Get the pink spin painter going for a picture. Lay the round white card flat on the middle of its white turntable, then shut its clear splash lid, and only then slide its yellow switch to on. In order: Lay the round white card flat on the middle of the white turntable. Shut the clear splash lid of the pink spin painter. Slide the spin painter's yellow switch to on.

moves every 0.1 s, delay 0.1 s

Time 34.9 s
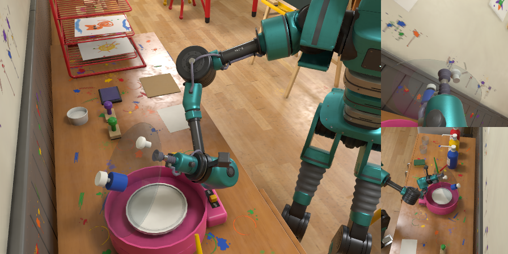C538 R477613369423443473522436573040e499602440

R503503501501500497500
R507506502502500494500
R511509504504500490500
R514512506505500486500
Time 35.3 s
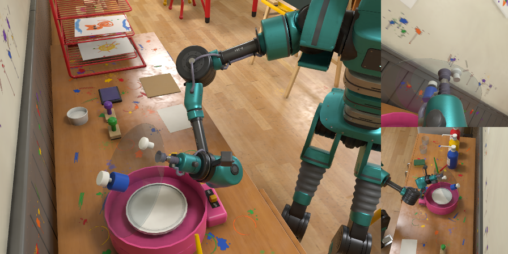C538 R479615370419448471518433572040e499602441

R517515506505500484500
R518516506506501483500
R517517506506501483500
R516518506506500483500
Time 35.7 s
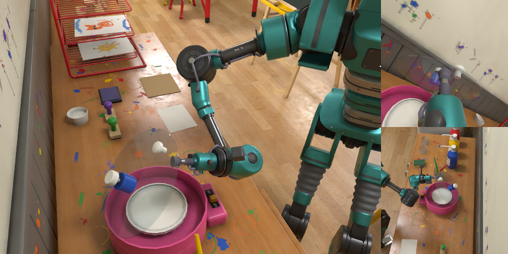C538 R487622373408476468498424565040e499603444

R516519505506500483500
R515519505506501483500
R514519505507502483500
R513519504509503484500e500502497
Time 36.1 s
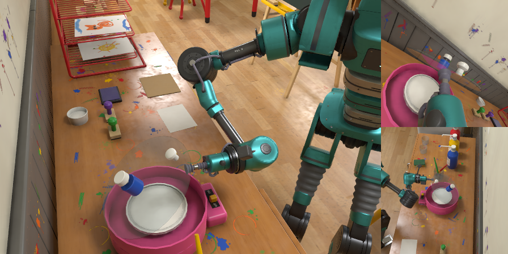C538 R494631376405503468478421557040e500605445

R512519504510504485500
R511518503510504485500
R510518503510505485500
R509519503510505485500
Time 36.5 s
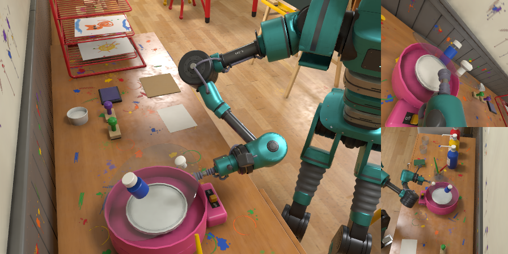C538 R498638377407526475465420548040e500606443

R508519502509504485500
R508519502508503484500
R507520501508503484500
R506520501508503484500
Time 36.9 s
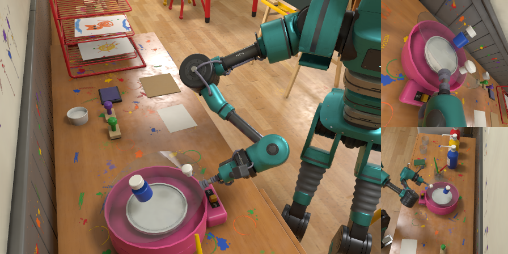C538 R502648378416552487447425539040e501608442

R505520501507503484500
R505520501506502484500
R504519501504501487500
R503517501502501491500
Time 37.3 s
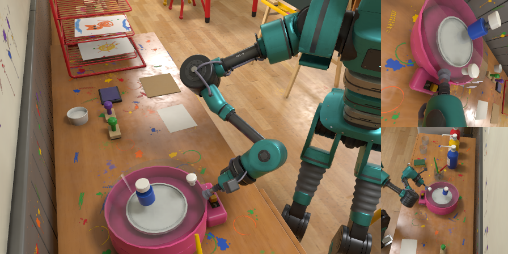C538 R504656378428569495434434534040e502609441

R503512500501501494500
R505508500
R505505500
R504504500
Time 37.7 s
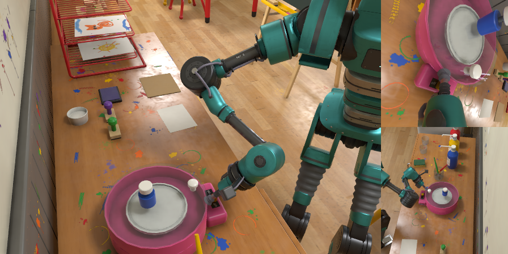C538 R506661379433574497429438534040e502610441

R503503500
R502502500
R502501500
R503501500
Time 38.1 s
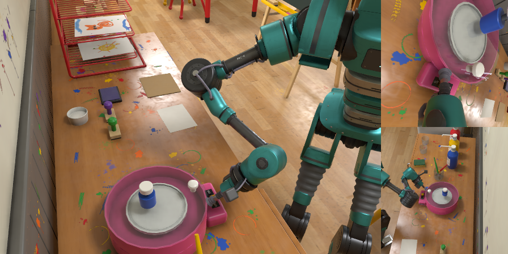C538 R507662379433574497429438534040e503611441

R504502501
R505502501500499499500
R506501502499497495500
R507500504498496491500
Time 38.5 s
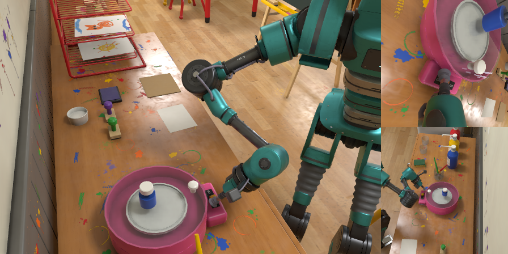C538 R509662379435575496428439533040e503611441

R506499506498495488500
R507499506498493486500
R508498507497492485500
R508498507496493484500
